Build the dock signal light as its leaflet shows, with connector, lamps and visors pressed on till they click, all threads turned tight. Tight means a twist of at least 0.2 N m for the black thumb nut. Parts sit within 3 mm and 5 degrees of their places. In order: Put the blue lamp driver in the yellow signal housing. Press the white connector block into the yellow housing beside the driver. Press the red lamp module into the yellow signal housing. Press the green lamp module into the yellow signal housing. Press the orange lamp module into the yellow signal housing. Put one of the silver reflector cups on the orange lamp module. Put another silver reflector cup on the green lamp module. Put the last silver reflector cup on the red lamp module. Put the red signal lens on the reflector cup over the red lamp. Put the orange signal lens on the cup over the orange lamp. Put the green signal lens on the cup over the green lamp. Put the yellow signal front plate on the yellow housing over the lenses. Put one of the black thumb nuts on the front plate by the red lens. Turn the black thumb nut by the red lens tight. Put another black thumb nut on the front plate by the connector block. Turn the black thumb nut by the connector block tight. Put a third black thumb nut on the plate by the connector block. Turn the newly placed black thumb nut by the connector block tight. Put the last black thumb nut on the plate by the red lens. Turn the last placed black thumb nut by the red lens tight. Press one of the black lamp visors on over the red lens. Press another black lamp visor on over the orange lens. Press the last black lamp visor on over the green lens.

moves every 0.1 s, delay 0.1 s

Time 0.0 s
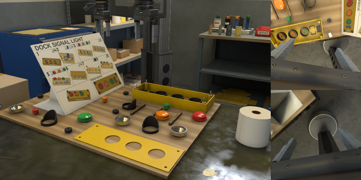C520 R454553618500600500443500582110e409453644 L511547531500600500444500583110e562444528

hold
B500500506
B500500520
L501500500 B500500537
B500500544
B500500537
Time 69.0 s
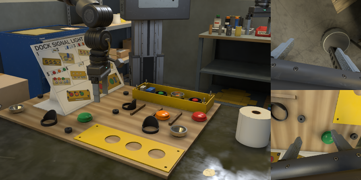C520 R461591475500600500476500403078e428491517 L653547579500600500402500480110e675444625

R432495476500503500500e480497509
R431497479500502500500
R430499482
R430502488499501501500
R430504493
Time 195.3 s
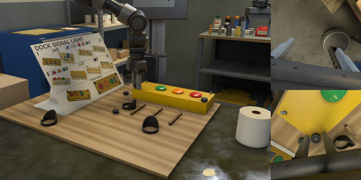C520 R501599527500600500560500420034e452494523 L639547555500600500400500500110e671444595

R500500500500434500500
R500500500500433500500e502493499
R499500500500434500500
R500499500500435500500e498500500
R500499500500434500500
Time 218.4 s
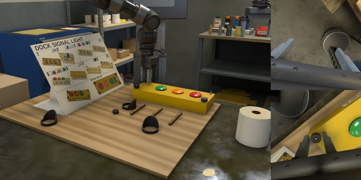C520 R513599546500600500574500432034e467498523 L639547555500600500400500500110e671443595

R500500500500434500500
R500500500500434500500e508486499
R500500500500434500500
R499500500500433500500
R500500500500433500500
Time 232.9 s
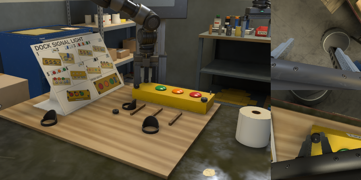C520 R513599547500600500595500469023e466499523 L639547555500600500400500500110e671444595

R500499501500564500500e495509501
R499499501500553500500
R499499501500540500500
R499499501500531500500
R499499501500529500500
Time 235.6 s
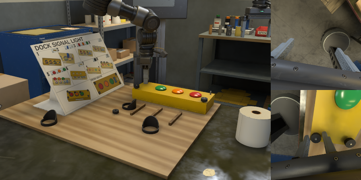C520 R512600546500600500486500401034e462506524 L639547555500600500400500500110e671444595

R497475494500494500500e501466494
R489474480500481500500e491461494
R481485466500468500500e475472496
R475495454500458500500e466486499
R473500451500455500512e467489500
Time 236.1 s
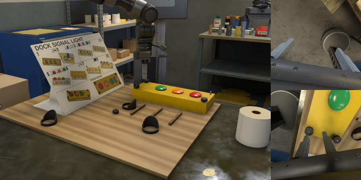C520 R508591538500600500514500401034e455493522 L640547555500600500400500500110e671444595

R472503449500453500500e473489501
R472503449500452500500e479488501
R473502450500452500500e485486501
R473504450500452500500
R473504450500452500500
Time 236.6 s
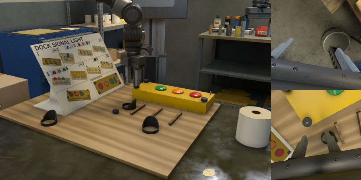C520 R494593514500600501580500440046e446487523 L639547555500600500400500500110e671444595

R473503449499453500500
R474503452499455499500e497501500
R476503456499458500500e498509500
R481503467500467500500e499511501
R487502476499476500500e501509499
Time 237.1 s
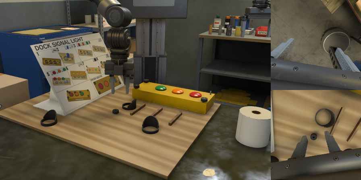C520 R482594491500600500600500509046e445488523 L639547555500600500400500500110e671444595

R493500487499488500500
R497500495499495500500
hold
R500500501500500500500
hold
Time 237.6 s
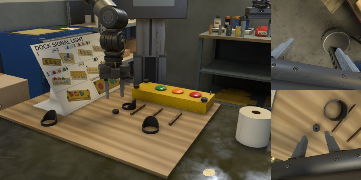C520 R479595486500600500597500525046e445489523 L639547555500600500400500500110e671443595

hold
R501512500 Le499503503
R501524500
R501535500
R501533498
R501530500e507529503
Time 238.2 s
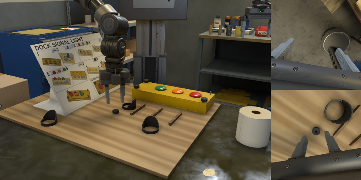C520 R480604486500600500597500524046e448498523 L639547555500600500400500500110e671444596

R501521500e504522503
R500512501e501513502
hold
R499500500
R499499500500500500470
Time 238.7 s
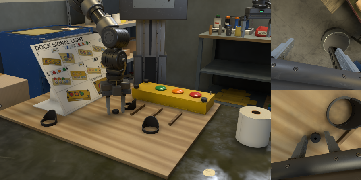C520 R480612486500600500597500525046e449504524 L639547555500600500400500500110e671444596

hold
hold
hold
hold
hold
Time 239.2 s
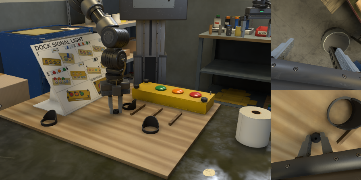C520 R480611486500600500597500525024e449504524 L639547555500600500400500500110e671444596

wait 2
R503490499500495500500
R507480498500489500500
R515475496500477500500
R521480496500466500500e516486497
R527483494500458500500e522492498
R528486494500456500500e524495499
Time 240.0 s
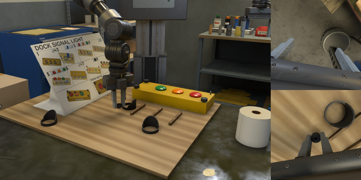C520 R486603485500600500583500556024e454497523 L639547555500600500400500500110e671444596

R528487495500456500500e525495499
R527488498500455500500e524492500
R526488501500455500500e521493500
R525488505500455500500e518491500
R525488509500455500500e516489500
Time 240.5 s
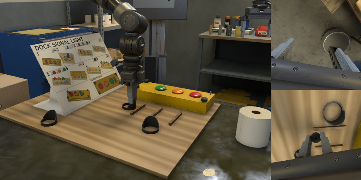C520 R499597483500600500524500597024e465494523 L639547555500600500400500500110e671444596

R524488512500455500500e513489500
R523488516500455500500e511486500
R521488518500456500500e509484501
R520489519500456500500
R519489518500459500500
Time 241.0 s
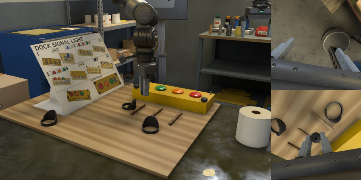C520 R510591490500600500451500587024e470486523 L639547555500600500400500500110e671444595

R515492515501467500500
R511493511501476500500
R505496506501487500500
hold
R500500500500499500500
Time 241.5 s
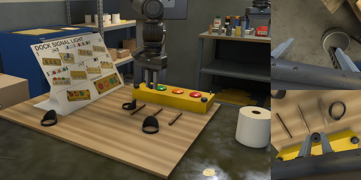C520 R516588495500600500419499559024e474482523 L639547555500600500400500500110e671444595

hold
hold
B500500504
B500500514
B500500530
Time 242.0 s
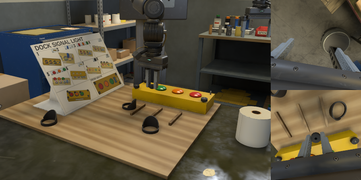C520 R517588495500600500418500557024e475482523 L640547556500600500400500498110e671444597

L501500501 B500500547
R503499501 B500500559
L502500503 B500500568
B500500572
R500500501 B500500574
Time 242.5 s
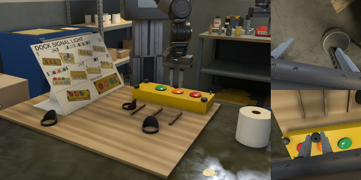C520 R548588497499600500408499539024e500482515 L655547583500600500403500477110e676444630

L499500500 B500500571
R499500500 B500500565
B500500556
B500500543
L499499499 B500500526
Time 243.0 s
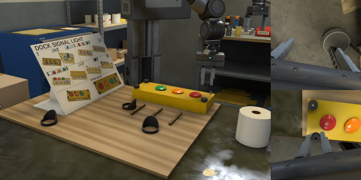C520 R577588506499600500402499518024e527482513 L663548613500600500410500457110e673444663

R498500499500500499500 B500500511
R497500498 L498499497
hold
hold
hold
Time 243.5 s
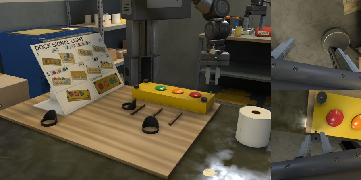C520 R579588506500600500401500516024e528482513 L663547615500600500411500455110e673444665

hold
hold
hold
R499501499500501500500
R499503500500505500500
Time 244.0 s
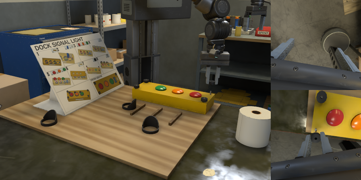C520 R579588506500600500401500516024e528482513 L663547615500600500411500455110e673444665

R499507500500508500500
R500510500500507500500
R500511499
R500512499
R499512500
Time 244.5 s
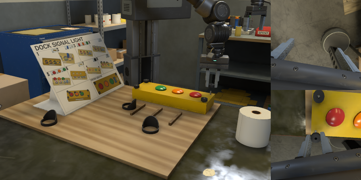C520 R579593506500600500403500524024e529486513 L663547615500600500411500455110e673444665

hold
R500502500
hold
hold
R500504500
R500508500
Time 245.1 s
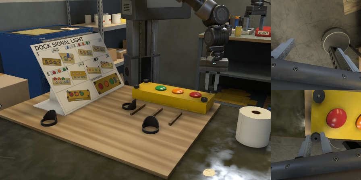C520 R579595506500600500403500524024e529488513 L663547615500600500411500455110e673444665

R500512500
R500511500
R500508500
hold
hold
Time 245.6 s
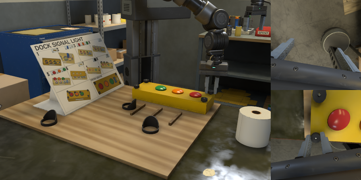C520 R579598506500600500403500524024e530491514 L663547615500600500411500455110e673444665

hold
R500502500500524500500
R499502500500547500500
R499502501500562499500
R499502501500563499500
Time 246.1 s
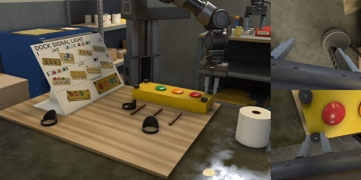C520 R579599506500600500425500566024e528494513 L663547615500600500411500455110e673444665

R499502501500564500500
R499502501500564500500
R499502502500564500490
R499502502501565500500
R500502502501564500500
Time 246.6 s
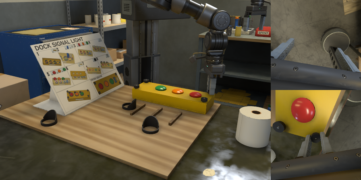C520 R579599506500600500520500598023e525502512 L663547615500600500411500455110e673444665

R500502502501565500500
R500502502500564500500
R500502502501564500500e496510501
R500502502501564499500e498507500
R501502502501563499500e500502500
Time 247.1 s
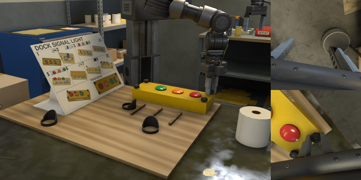C520 R579599506500600500595500531023e523508512 L663547615500600500411500455110e673444665

R501502502500563500500e501502502
R501502502500564500500e501504502
R501502502500565499500e500502500
R501502502501564499500e500499499
R501502501501564499500
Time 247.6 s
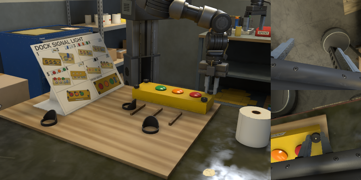C520 R579599506500600500574500433023e523508512 L663547615500600500411500455110e673444665

R501502501501563499500e500504500
R501502501500564500500e500501501
R501502501500565500500e502500501
R500502500500564500500e502502501
R500502500500563500500e500500501
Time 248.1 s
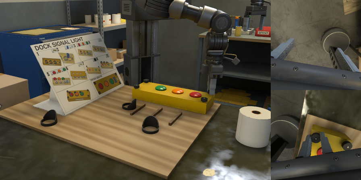C520 R579599506500600500478500402023e523508512 L663547615500600500411500455110e673444665

R500502500500563500500e500502501
R500502500500560500511
R500502501500541500500
R500502501500519500500
hold
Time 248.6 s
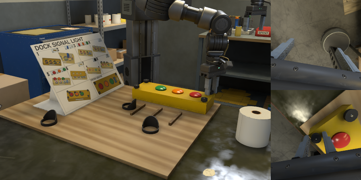C520 R579599506500600500416500445034e523510513 L663547615500600500411500455110e673444665

R500500500500496500500
R500500500500476500500
R500500500500453500500e502488498
R500500500500438500500
R499499500500434500500
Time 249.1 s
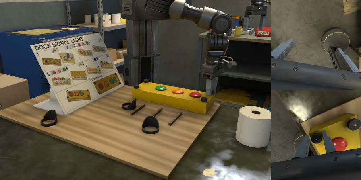C520 R579600506500600500453500412034e524507512 L663547615500600500411500455110e673444665

R500499500500434500500
R500499500500433500500e505482500
R500500500500433500500
R499500500500434500500
R500500500500434500500
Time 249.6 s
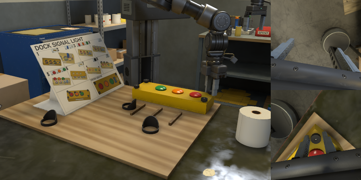C520 R579599506500600500557500418034e526500512 L663547615500600500411500455110e673444665

R500500500500434500500e508482503
R500499500500434500500e507485503
R499499500500434500500e503492501
R500500501500434500500e500497501
R499500500500434500500e500499500
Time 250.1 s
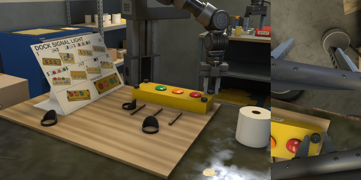C520 R579599507500600500599500512034e528494513 L663547615500600500411500455110e673444665

R500500500500433500500e501501500
R500500500500434500500e499501500
R500500501500434500500e499502500
R500500500500435500500e499501500
R500500500500435500500e500498501
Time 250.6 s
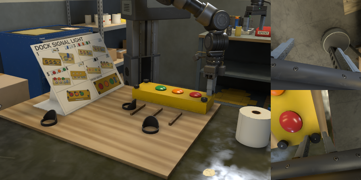C520 R579599507500600500534500594034e529495513 L663547615500600500411500455110e673444665

R500500500500434499500e500498499
R500499500500433499500e500497499
R499500500500434500500e499499500
R499500500500434500500e500500500
R500500500500434500500
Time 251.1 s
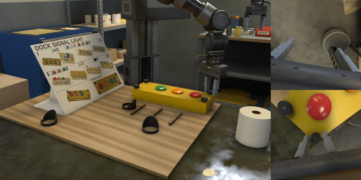C520 R579599507500600500432500573034e529494513 L663547615500600500411500455110e673444665

R500500500500434500500
R500499500500437500482
R499500500500458500500
hold
hold
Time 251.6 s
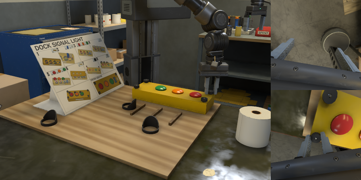C520 R579599507500600500400500501023e531489515 L663547615500600500411500455110e673444665

hold
hold
hold
R500500500500524500490
R500500500500548500500
R500500500500564500500
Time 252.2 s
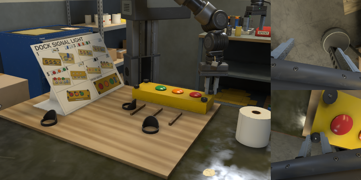C520 R579599507500600500402500519023e530491514 L663547615500600500411500455110e673444665

R500500500500566500500
R500500500500566500500
R500500500500566500500
R500500500500565500500
R499500500500566500500
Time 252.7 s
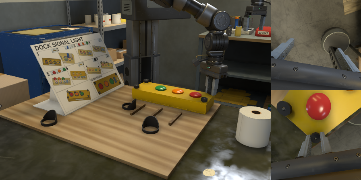C520 R579599506500600500471500596023e526499512 L663547615500600500411500455110e673444665

R499500501500566500500
R499500501500567500500
R499499501500566500500
R499499501500566500500
R499499502500566500500e497510501
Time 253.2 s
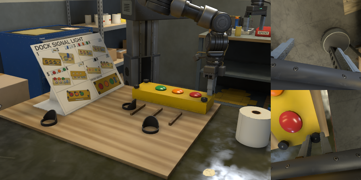C520 R579599506500600500572500569023e524507512 L663547615500600500411500455110e673444665

R499499502500566500500e500506501
R500499502500566500500e500502501
R500499502500566500500e500499500
R500499502500565500500e500498500
R500499502500565500500e500499500
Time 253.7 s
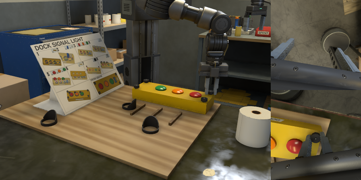C520 R579600506500600500594500467023e523509512 L663547615500600500411500455110e673444665

R500499502500566499500e500500499
R501499502500566499500e499499499
R501499502500566500500e500501501
R501499501500566500500e499499500
R501499501500566500500e500498500
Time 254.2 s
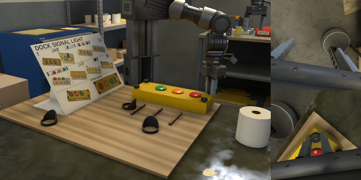C520 R578600506500600500514500401023e523509513 L663547615500600500411500455110e673444665

R501499501500566500500e500498500
R501499501500566500500e499499500
R501499501500562500511
R501499500500541500500
R501499500500519500500
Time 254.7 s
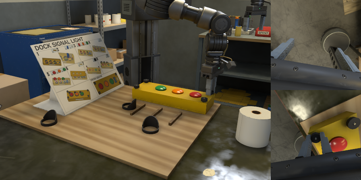C520 R579600507500600501421500439025e523510513 L663547615500600500411500455110e673444665

hold
R499500501500496500500
R499500500499475500500
R500500500499452500500
R500500500500438500500e504486499
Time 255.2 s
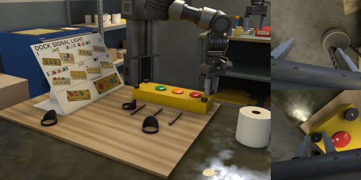C520 R579599507500600500428500431034e523509512 L663547615500600500411500455110e673444665

R500499500500434500500
R500500500500434500500
R500500500500434500500e506482500
R499500500500434500500
R499499499500434500500
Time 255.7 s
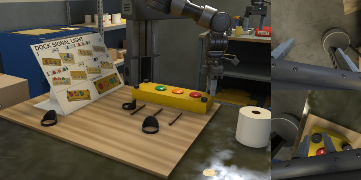C520 R579600507500600500527500404034e526501512 L663547615500600500411500455110e673444665

R500499500500434500500
R500499500500435500500
R500500501500434500500
R500500500500435500500e503493502
R500500500500434500500e501498501
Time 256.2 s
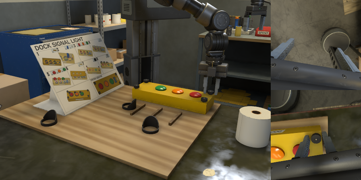C520 R579599507500600500598500480034e529494513 L663547615500600500411500455110e673444665

R500500499500434500500e499500500
R499500499500433499500e500497499
R499500500500434500500e499500500
R500499501500434500500e499499501
R500501501500434500500e500503500
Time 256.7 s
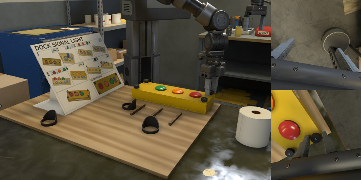C520 R579599507500600500562500578034e529494513 L663547615500600500411500455110e673444665

R500499500500434499500e500497499
R500500499500434500500e500498501
R500499499499434500500e501497501
R500500501500434500500e500502500
R500500501500434500500e500500500
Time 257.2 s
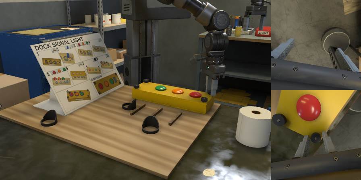C520 R579599507500600500459500591034e529494513 L663547615500600500411500455110e673444665

R500500500500434500500
R500500500500433500500
R499499500500438500482
R499499500500459500500
hold
